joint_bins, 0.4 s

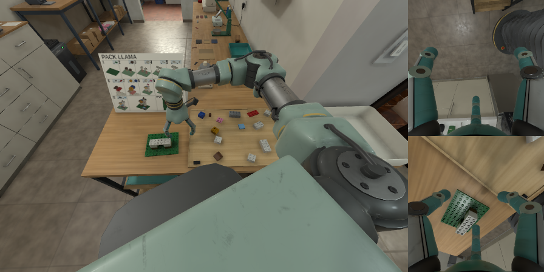R joints 83 29 -92 106 -131 104 63, 467 -105 941, 1 0 -100, -95 32 -1, 96, tips 0 -60 147, 46 26 147, -48 27 147. L joints 17 110 1 121 -103 117 -99, 291 448 1167, 0 0 -100, 0 -100 0, 142, tips 0 82 147, 71 -41 147, -71 -41 147. Torso joints 416. Base. Head -27 56. Camera 89 -30 1439, 50 -25 -83, -45 -89 0

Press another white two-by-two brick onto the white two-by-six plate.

129 186 121 142 134 113 79 119 128 136 128 119 123 128 138 122 128 128 128 127 127 128 128 127 255 128 128 128 128 128 128 128 128 128 128 128 128 128 128 128
